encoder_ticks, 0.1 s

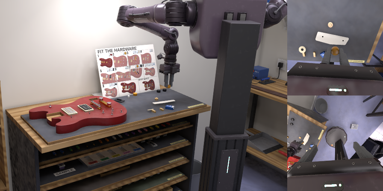R joints 158 53 -120 141 -77 44 -157, 305 -192 438, 0 1 -100, -51 -86 -1, 110. L joints 81 39 -108 110 -69 -15 2, 385 139 125, 0 0 -100, 39 -92 0, 23. Torso joints 913. Base. Camera -1466 696 714, 92 -21 -32, -20 -98 5
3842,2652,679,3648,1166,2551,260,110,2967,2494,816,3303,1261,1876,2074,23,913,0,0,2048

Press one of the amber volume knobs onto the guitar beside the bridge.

3842,2651,679,3649,1166,2551,261,110,2965,2628,795,3388,1277,1847,2018,0,914,0,0,2048
